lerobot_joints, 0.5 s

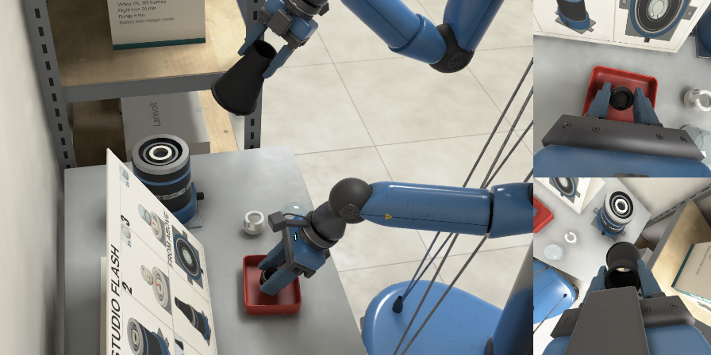R joints -16 9 124 -1 -100 -50, 535 -88 297, 53 13 -84, 79 -45 43, 52. L joints -5 -12 98 -10 -52 -162, 479 214 40, 57 9 -82, 17 -99 0, 40. Torso joints 741. Camera 446 1050 1029, 4 -74 -67, -100 -8 3
{"right_j1.pos": -16.2, "right_j2.pos": 9.0, "right_j3.pos": 124.3, "right_j4.pos": -1.2, "right_j5.pos": -100.1, "right_j6.pos": -49.9, "right_grip.pos": 56, "left_j1.pos": -4.9, "left_j2.pos": -12.3, "left_j3.pos": 98.1, "left_j4.pos": -10.5, "left_j5.pos": -51.9, "left_j6.pos": -161.6, "left_grip.pos": 43, "t1.pos": 741.1}

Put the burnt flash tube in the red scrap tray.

{"right_j1.pos": -16.3, "right_j2.pos": 9.0, "right_j3.pos": 124.4, "right_j4.pos": -1.3, "right_j5.pos": -100.0, "right_j6.pos": -49.9, "right_grip.pos": 46, "left_j1.pos": -4.8, "left_j2.pos": -12.0, "left_j3.pos": 96.9, "left_j4.pos": -10.5, "left_j5.pos": -51.1, "left_j6.pos": -161.5, "left_grip.pos": 66, "t1.pos": 741.1}
